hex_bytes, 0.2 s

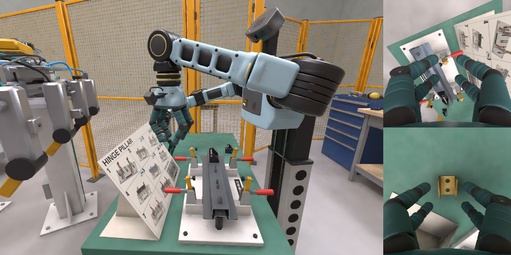R -163 432 923, -1 100 0, 86 1 50, 48, tips 18 -33 131, 19 32 131, -19 32 132, -19 -32 131. L -56 159 448, 0 100 1, -91 0 42, 26, tips 19 22 131, 19 -21 131, -19 -21 131, -19 21 131. Base. Camera 487, -1 29 96, 100 2 0

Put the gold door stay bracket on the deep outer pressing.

7FD8118817F17F1800901800800800800800800800800800800800800800800800800800800C27800800800800800800800800800800800800800800800
